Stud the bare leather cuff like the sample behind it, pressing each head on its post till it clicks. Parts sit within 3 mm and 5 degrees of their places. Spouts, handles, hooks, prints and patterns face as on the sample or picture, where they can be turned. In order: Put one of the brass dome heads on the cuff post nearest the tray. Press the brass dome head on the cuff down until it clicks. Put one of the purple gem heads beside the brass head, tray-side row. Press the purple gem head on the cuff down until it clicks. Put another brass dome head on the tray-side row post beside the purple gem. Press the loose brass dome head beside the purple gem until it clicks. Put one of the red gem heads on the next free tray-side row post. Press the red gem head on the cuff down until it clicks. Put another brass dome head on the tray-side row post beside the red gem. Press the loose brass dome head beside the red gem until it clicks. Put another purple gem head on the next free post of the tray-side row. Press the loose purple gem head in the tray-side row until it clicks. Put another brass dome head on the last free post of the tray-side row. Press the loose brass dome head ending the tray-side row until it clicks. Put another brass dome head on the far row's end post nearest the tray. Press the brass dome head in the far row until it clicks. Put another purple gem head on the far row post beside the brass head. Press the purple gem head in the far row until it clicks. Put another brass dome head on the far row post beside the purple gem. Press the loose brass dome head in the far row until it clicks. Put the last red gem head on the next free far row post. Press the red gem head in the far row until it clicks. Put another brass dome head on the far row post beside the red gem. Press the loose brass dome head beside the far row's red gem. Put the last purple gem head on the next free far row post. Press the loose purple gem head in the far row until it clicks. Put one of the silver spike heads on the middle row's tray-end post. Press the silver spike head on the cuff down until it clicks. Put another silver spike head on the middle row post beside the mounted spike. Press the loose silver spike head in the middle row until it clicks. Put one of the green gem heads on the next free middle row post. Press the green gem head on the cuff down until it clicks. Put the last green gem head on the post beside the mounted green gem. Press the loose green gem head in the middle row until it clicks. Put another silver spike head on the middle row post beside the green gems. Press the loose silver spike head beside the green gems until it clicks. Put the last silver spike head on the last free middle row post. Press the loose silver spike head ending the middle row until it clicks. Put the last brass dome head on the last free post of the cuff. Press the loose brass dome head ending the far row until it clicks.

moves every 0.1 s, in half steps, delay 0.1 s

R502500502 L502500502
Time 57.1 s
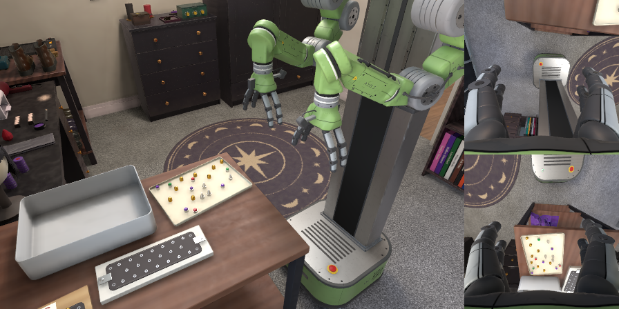C536 R519625480500600500553500415126t518426647i518574647m482574647r482426647e571590530 L553625423500600500447500585126t518574647i518426647m482426647r482574647e622590445

L502500502 B500501498
B499503493
R502498500 B498505485
B498508478
B498511471
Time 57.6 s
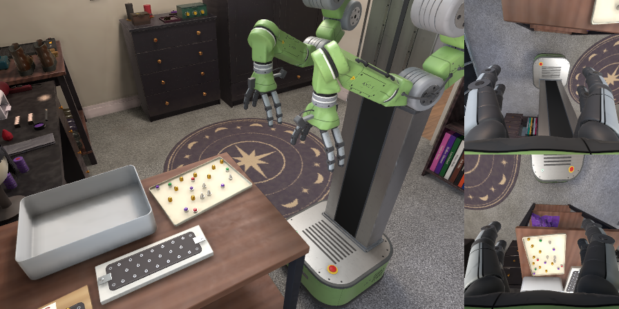C536 R520625482500600500550500414126t518426647i518574647m482574647r482426647e573590530 L552625424500600500450500586126t518574647i518426647m482426647r482574647e621590444

B497514464
B496516457
B495518451
B495520445
L502498500 B495522439
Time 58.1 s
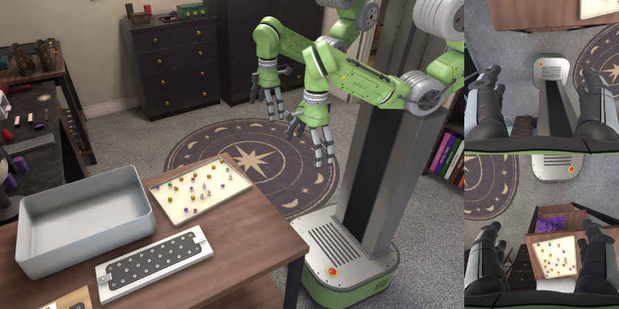C536 R525625491500600500536500407126t518426647i518574647m482574647r482426647e584590530 L547625428500600500464500593126t518574647i518426647m482426647r482574647e619590438

B495525435
B495526430
B495527427
B494529424
B493530421
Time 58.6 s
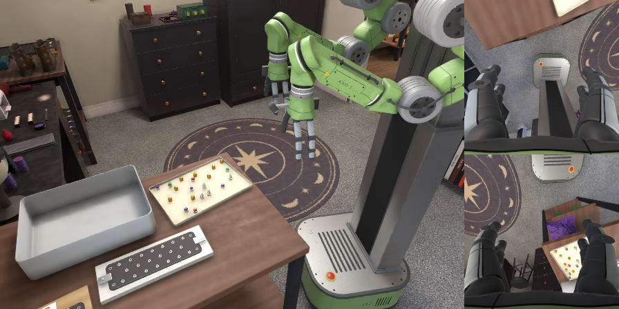C536 R535625504500600500511500401126t518426647i518574647m482574647r482426647e601590526 L540624437500600500489500599126t518574647i518426647m482426647r482574647e612590428

B494530419
B494531417
B494531417
B494531417
B494530418
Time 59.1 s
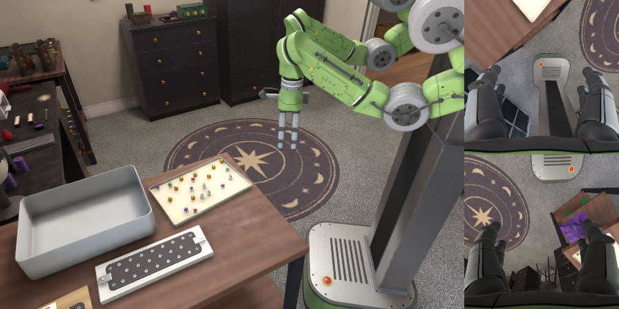C536 R551625515500600500479500402126t518426647i518574647m482574647r482426647e621590515 L536624450500600500521500598126t518574647i518426647m482426647r482574647e602590419

B494530419
B494529421
B494529424
B494527427
B495526431
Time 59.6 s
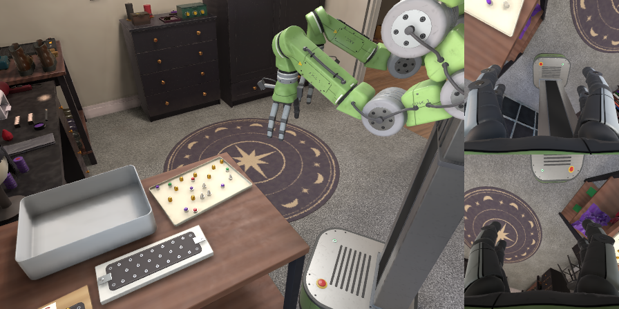C536 R569625520500600500451500413126t518426647i518574647m482574647r482426647e637590499 L535624462500600500549500587126t518574647i518426647m482426647r482574647e589590413

B495524435
B495522441
B495520446
B496518452
B496516458
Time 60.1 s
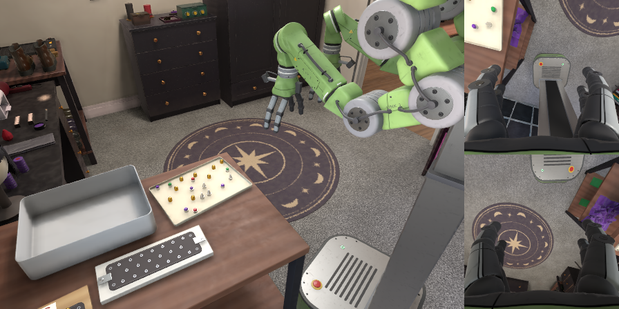C536 R584625520500600500432500426126t518426647i518574647m482574647r482426647e645590484 L537625472500600500568500574126t518574647i518426647m482426647r482574647e578590412

B497513464
B497510471
B498508479
R502500502 B499505486
B500502493
